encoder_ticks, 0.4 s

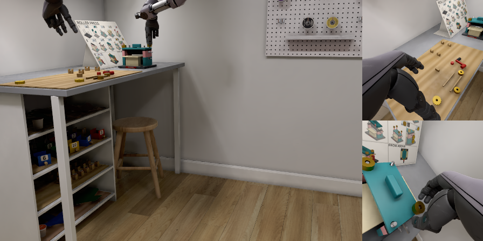R joints -16 25 91 -9 -53 63, 362 -498 939, -1 -1 -100, 69 -73 0, 39, tips 15 20 124, 23 73 125, 5 74 125, -11 40 66, -27 38 59. L joints -55 15 135 38 -46 -7, 159 200 1010, -12 -41 -90, -98 22 4, 96, tips 15 10 124, 26 -104 125, 5 -104 126, -11 -40 66, -27 -38 59. Torso joints 774. Base. Camera -1015 1071 998, 58 -78 -24, -81 -59 -1
1861,2334,3086,1946,1443,2760,39,15,20,124,23,73,125,5,74,125,-11,40,66,-27,38,59,1426,2218,3584,2486,1521,1965,96,15,10,124,26,-104,125,5,-104,126,-11,-40,66,-27,-38,59,774,0,0,2048

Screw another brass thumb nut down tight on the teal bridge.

1804,2487,3104,2431,1664,2127,39,15,20,124,23,74,125,5,74,125,-11,40,66,-27,38,59,1426,2217,3584,2484,1521,1964,96,15,11,123,26,-105,125,5,-103,126,-12,-40,65,-27,-38,59,774,0,0,2048
